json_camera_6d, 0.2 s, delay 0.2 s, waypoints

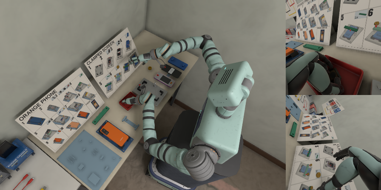R -37 -199 1148, -50 23 83, -85 2 -52, 81, tips 13 -9 103, 18 88 104, 3 88 105. L -102 36 1265, -24 1 97, 94 -26 23, 17, tips 14 -19 90, 14 -60 92, 5 -37 60. Base. Camera 1105, 7 -52 -85
{"right": {"position": [-0.037, -0.199, 1.148], "rotation": [0.138, 0.972, -0.191, -0.854, 0.019, -0.519], "gripper": 0.081, "thumb": [0.013, -0.009, 0.103], "index": [0.018, 0.088, 0.104], "middle": [0.003, 0.088, 0.105]}, "left": {"position": [-0.102, 0.036, 1.265], "rotation": [-0.258, -0.964, -0.057, 0.936, -0.264, 0.233], "gripper": 0.017, "thumb": [0.014, -0.019, 0.090], "index": [0.014, -0.060, 0.092], "middle": [0.005, -0.037, 0.060]}, "base": [0.000, 0.000, 0.000]}

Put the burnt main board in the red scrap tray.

{"right": {"position": [-0.038, -0.199, 1.148], "rotation": [0.143, 0.971, -0.194, -0.856, 0.023, -0.516], "gripper": 0.081, "thumb": [0.013, -0.010, 0.104], "index": [0.018, 0.088, 0.104], "middle": [0.004, 0.088, 0.105]}, "left": {"position": [-0.100, 0.023, 1.245], "rotation": [-0.258, -0.964, -0.057, 0.936, -0.264, 0.233], "gripper": 0.018, "thumb": [0.014, -0.019, 0.090], "index": [0.014, -0.061, 0.092], "middle": [0.005, -0.036, 0.062]}, "base": [0.000, -0.001, 0.000]}
